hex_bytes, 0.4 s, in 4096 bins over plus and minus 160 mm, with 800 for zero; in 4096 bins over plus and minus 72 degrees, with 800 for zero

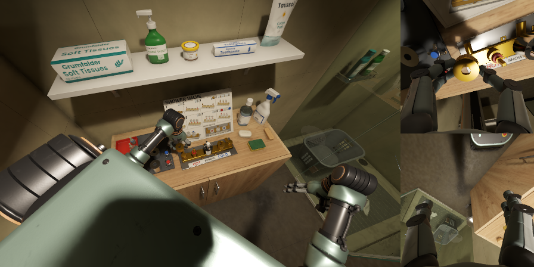R 435 648 137, 0 100 0, -85 0 53, 126, tips 0 -75 146, 12 74 147, -12 74 147. L -113 699 413, 0 100 0, 100 0 -9, 39, tips 0 28 145, 12 -29 146, -12 -29 146. Base. Head 32 54. Camera 1661, 0 81 59, 100 0 0

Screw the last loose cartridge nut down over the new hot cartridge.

8017FC801800800800000800800800800800800800800800804AB87678027FB7A5CE2800800800800800800800800800800800800800800
